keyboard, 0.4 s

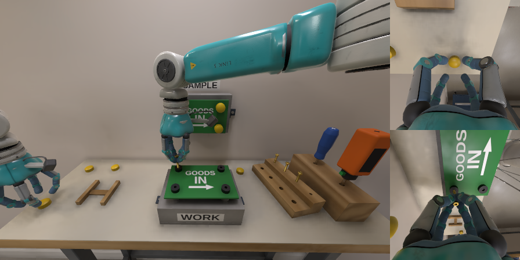R -48 218 291, -2 100 -6, -71 -6 -70, 0, tips 0 -5 123, 6 0 123, 0 8 124, -7 0 123. L -426 310 242, 0 100 1, 70 0 -71, 40, tips 0 27 123, 27 0 123, 0 -27 123, -27 0 123. Base. Head 0 25. Camera 347, 0 42 91, 100 0 0

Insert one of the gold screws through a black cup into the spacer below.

R> d8 f1 s1 ring -1 0 0 L> x1
